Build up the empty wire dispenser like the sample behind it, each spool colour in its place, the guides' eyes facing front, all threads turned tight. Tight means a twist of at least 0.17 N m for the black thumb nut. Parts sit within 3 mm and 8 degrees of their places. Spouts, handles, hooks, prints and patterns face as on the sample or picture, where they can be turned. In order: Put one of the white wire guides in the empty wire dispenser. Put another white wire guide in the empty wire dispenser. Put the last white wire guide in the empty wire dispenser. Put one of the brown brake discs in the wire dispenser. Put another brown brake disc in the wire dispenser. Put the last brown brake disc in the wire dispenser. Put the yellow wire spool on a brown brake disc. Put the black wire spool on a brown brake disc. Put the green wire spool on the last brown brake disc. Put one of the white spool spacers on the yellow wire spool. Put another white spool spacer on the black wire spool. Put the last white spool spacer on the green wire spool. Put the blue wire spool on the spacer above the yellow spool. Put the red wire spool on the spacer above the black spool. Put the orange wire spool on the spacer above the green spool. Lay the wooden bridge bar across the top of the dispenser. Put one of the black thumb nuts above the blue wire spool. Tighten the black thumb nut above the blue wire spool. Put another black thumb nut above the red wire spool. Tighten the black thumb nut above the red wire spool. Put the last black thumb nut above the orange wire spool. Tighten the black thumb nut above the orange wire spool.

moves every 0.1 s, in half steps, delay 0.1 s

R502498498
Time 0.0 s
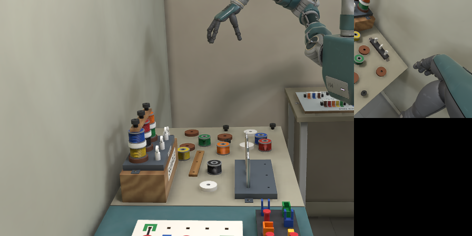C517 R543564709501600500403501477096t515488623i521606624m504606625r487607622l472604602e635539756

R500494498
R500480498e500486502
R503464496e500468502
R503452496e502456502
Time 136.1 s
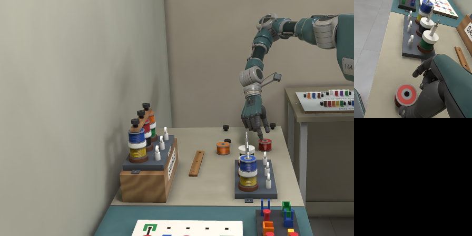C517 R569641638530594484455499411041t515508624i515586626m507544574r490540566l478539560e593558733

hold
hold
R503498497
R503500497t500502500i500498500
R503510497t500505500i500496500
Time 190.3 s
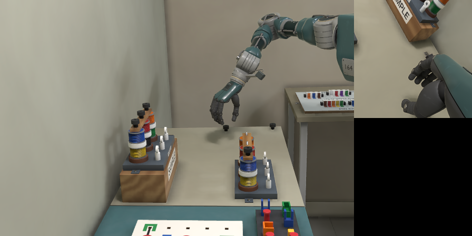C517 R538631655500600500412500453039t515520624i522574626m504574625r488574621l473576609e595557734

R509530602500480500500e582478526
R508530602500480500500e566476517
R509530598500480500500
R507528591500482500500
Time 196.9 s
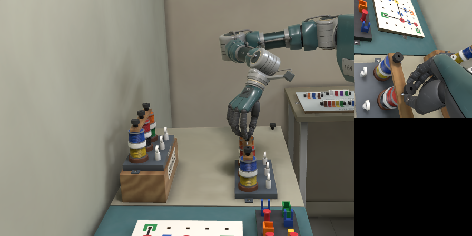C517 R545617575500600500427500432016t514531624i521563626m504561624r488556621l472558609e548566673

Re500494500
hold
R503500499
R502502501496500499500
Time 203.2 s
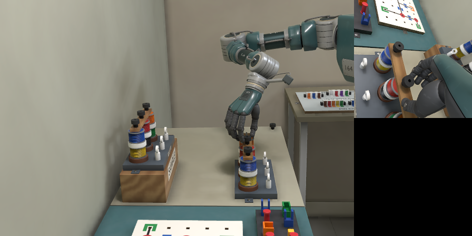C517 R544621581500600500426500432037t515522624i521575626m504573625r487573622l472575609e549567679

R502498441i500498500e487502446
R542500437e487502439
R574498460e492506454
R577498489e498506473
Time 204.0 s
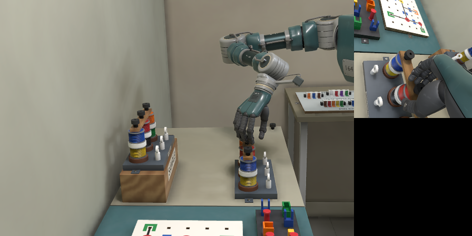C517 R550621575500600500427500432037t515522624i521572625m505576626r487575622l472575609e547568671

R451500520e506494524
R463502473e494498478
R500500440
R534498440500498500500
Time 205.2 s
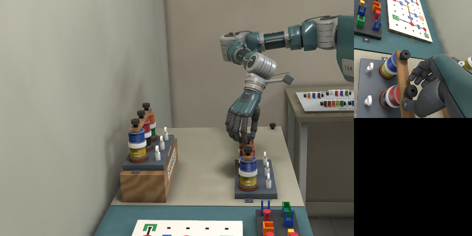C517 R545620575500600500436500423035t515522625i521572626m504572625r487573622l472575609e548567676

hold
R502500501
R503500499
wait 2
R523502490502486501500
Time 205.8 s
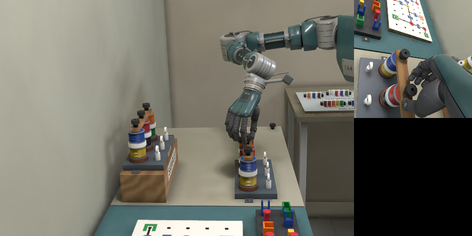C517 R545621575500600500436500423035t515522625i521572626m504572625r487573622l472575609e548567676

R543502483502472501500
R553502486500478500500
R546500498e500498496
R507500516
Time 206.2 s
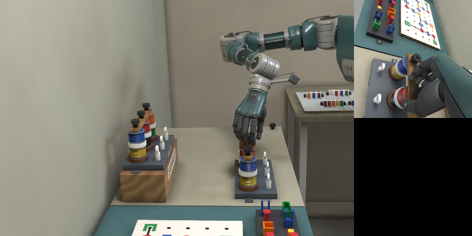C517 R552621573500600500447500415035t515522625i521572626m504572625r487573622l472575609e548567675

R464500533
R436500544
R433500540r500495499
R447500505r500499500
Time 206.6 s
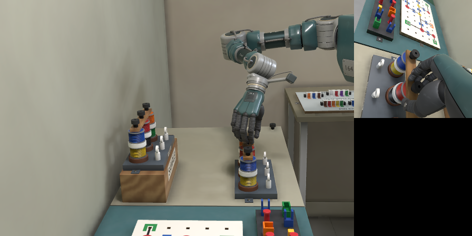C517 R548621578500600500448500415038t515522625i521572626m505577626r487574622l472575609e550566681

R471500465
R516498442e484498447
R556498449
R580498482
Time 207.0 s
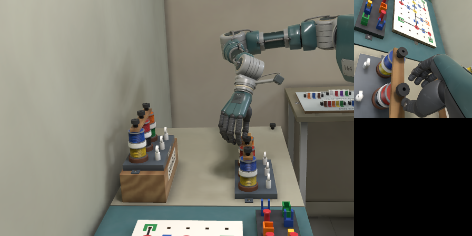C517 R541621574500600500447500415036t514521625i521572626m504572625r487573622l472575609e548565677

R578500509
R524500531
R468500539
R435502545
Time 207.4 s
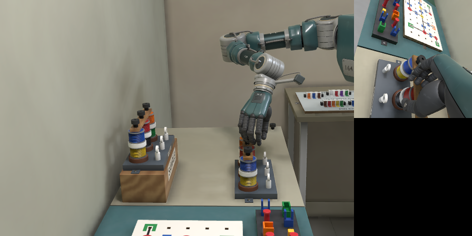C517 R554621574500600500447500415035t515521625i521572626m504572625r488574622l472575609e548567676

R433500540
R447500505e500490504
R471500465e489494463
R515498444e485500445
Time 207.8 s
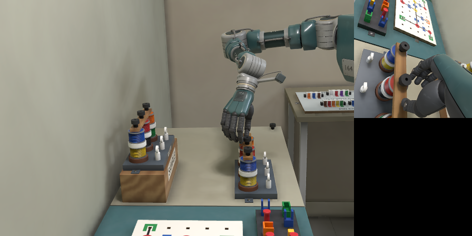C517 R541621580500600500447500415036t515522625i521573626m504572625r487573622l472575609e550565683

R556500451
R580500482
R578500509
R524500531
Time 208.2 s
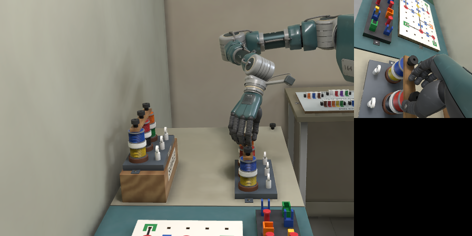C517 R549621571500600500447500415036t514520625i521572626m504572625r487573622l472575609e548566674

R468500539
R436500544
R433500540r500495499e512482547
R447500505r500499500e500490504
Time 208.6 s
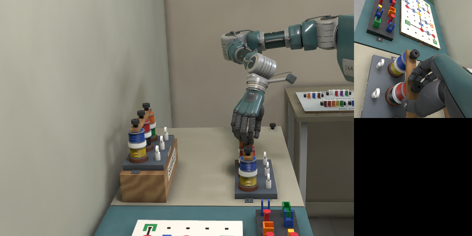C517 R548621578500600500448500415038t515522625i521572626m505576626r487574622l472575609e550566681

R471500465e489500461
R515500444e485502445
R556500451e489508451
R580498482e496510477
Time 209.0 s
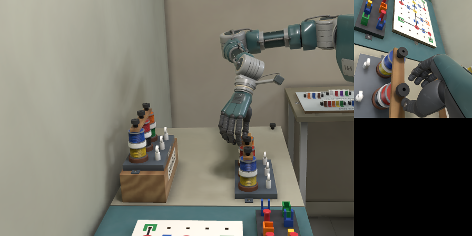C517 R541622574500600500447501415036t514521625i521572626m504572625r487573622l472575609e548565677

R578498509e502510501
R524500531e507500533
R468500539
R434500543
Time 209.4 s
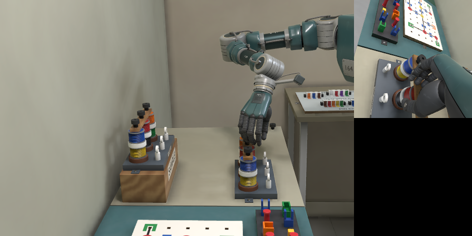C517 R554621574500600500447500415035t515521625i521572626m504572625r488575622l472575609e548566676

R431500540m500499500r500495499
R447500505m499495499r500499500
R471500465m500499500
R516498442
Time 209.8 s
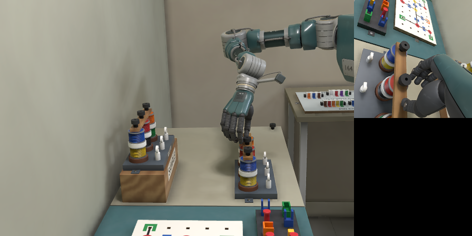C517 R541622580500600500447500415036t515522625i521573626m504572625r488572622l472575609e550565683

R549498452502498501500e488500453
R538498491500484500500t501501500e499494497
R511496521499468502500t505505500e507482537
R494498528500448500500e508474540
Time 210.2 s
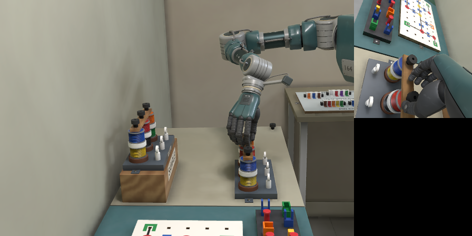C517 R546622572500600501451501413037t514520625i521572626m504572625r488573622l472575609e548565675

R497498514500432500500t500501500e505480521
R500498500500426500500e500492504
R501498496500424500500t499500500
R503498497500422500500e497534480
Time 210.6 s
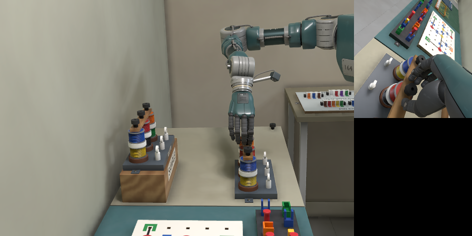C517 R545621576500600501494501400035t515522625i521572626m504572625r488573622l472575609e549561680

R504498500498430499500e499550476
R504500500498460499500
hold
R503498499499498502500
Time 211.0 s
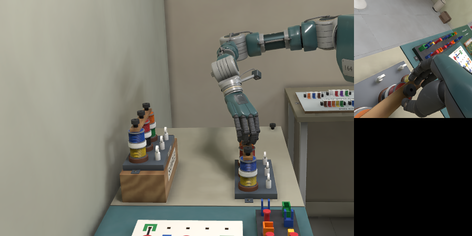C517 R545621575501600500538500408035t515522625i521572626m504572625r488573622l472575609e548568676

hold
hold
R500498500502506501500t500505500i500496500m500496500r500495500l500495500
R500498500502510501500t500506500i500494500m500495500r500494500l500494500
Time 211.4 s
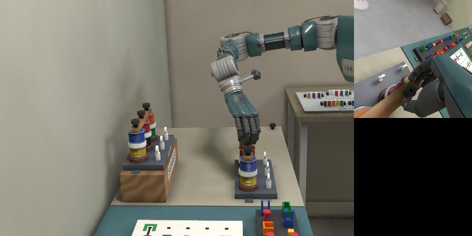C517 R545621575500600499539499408035t515522625i521572626m504572625r488573622l472575609e548568676

R502498501500508500500t500506500m500495500r500494500
Rt500506500i500494500m500495500r500494500l500495500
Rt500505500i500494500m500495500r500494500l500495500
Rt500501500i500494500m500495500r500494500l500495500
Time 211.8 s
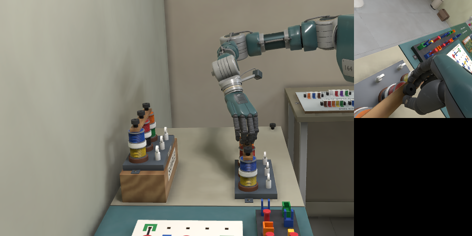C517 R545621575500600500534500406023t515528625i521566626m504566625r488566622l472568609e549567677

Ri500499499m500495500r500494500l501495500
Rt500500499i500500499m500495500r500494500l500495500
Rm500495500r500494500l500495500
Rt501509498i500494499m500499499r500498500l500496500
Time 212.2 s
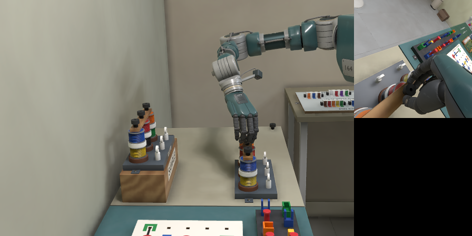C517 R545621575500600500535500406020t515527625i521564625m504561626r487558622l472562609e548567677

Rt502517496i499490498m500498498
R503498499500502500500t501516496
R503498499500510500500t501517495i499490497m500496498
R501498498500522500500t502519494i499489496m500495498
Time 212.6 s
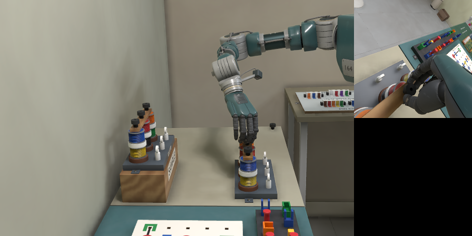C517 R545621575500600500534500406017t515530625i521563626m504561625r487556622l472558609e549567677

R501498498500542500500t502520494i499488496
R501498498499558502500
R501498498499566502500
R501498496500568500500
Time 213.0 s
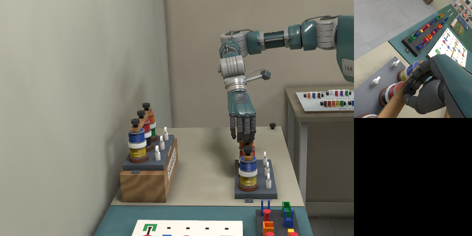C517 R545621575500600500507500400016t514530624i521563626m504560625r487556622l472558609e549565680

R500498496500568500500
R499498497500568500500t503522493i499486496m501495498
R501500498500570500500t505525491i499485495m501495498
R501500498500570500500t506527489i499484494m500494497
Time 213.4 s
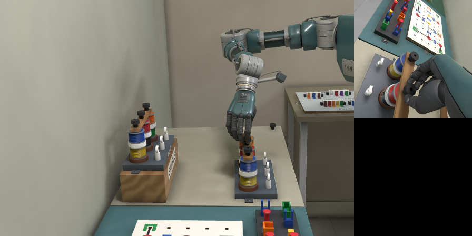C517 R545621575500600500459500409015t513530624i521562626m504560625r487556622l472558609e549565680

R501498498500570500500
R501498498500566500500
R501498498500556500500t509527490
R500498500502546501500e494502459
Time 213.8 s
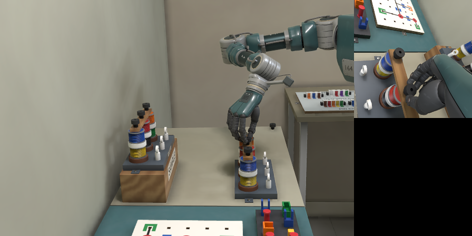C517 R545621575501600499420500439014t510531624i521561625m504560625r487556622l472558609e548569672

R500498500502542501500
R500498500502540501500t512527490i499486495
R502498501502540501500
R502498501502538501500t514527490
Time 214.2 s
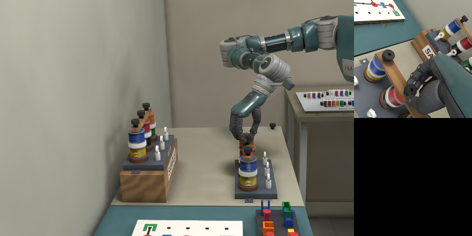C517 R545621575500600499406500467014t509531624i521561625m504560625r487556622l472558609e547570664

R502498501501528498500
R502498501501520498500
R502498501502516501500t515527490
R502498501502514501500
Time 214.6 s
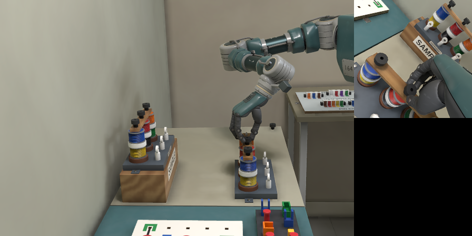C517 R545621575501600499401501487014t509531624i521561625m504560625r487556622l472558609e547572659

R502498501500512500500t516527490
R502498501500514500500
R502498501500514500500t517527489
R503498499500514500500e500494483
